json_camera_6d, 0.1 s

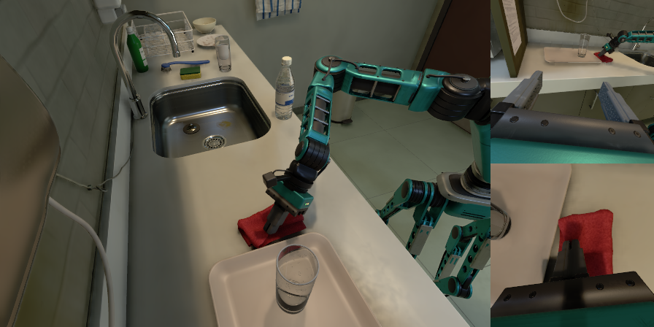R 64 158 647, -41 86 31, -63 -51 58, 2. L 725 193 339, -99 12 11, 1 -66 75, 94. Camera 592, -5 -72 -69
{"right": {"position": [0.064, 0.158, 0.647], "rotation": [-0.656, -0.038, -0.754, -0.635, -0.512, 0.579], "gripper": 0.002}, "left": {"position": [0.725, 0.193, 0.339], "rotation": [-0.165, -0.742, -0.650, 0.006, -0.659, 0.752], "gripper": 0.094}}

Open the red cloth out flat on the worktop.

{"right": {"position": [0.069, 0.146, 0.645], "rotation": [-0.659, -0.031, -0.752, -0.635, -0.514, 0.577], "gripper": 0.005}, "left": {"position": [0.724, 0.193, 0.339], "rotation": [-0.165, -0.742, -0.649, 0.006, -0.659, 0.752], "gripper": 0.094}}
